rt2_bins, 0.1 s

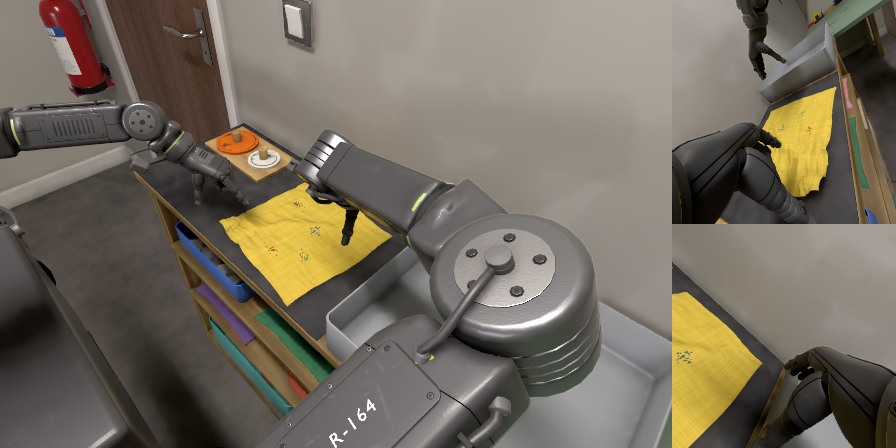R 539 16 937, 0 0 -100, 100 0 0, 81, tips 13 -10 103, 18 89 104, 3 90 105, -11 90 102, -24 88 86. L 432 305 879, 6 -10 -99, -61 79 -12, 61, tips 13 11 103, 13 -89 104, 5 -36 62, -9 -34 55, -18 -32 50. Base. Camera 154 -286 1402, 52 50 -69, 71 -71 1

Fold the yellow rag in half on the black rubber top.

0 128 134 123 128 128 128 0 128 128 128 128 128 128 128 128 128 128 128 128 128 128 128 135 126 126 128 128 143 60 128 128 128 128 128 128 128 128 128 128 128 128 128 128 128 128 128 128
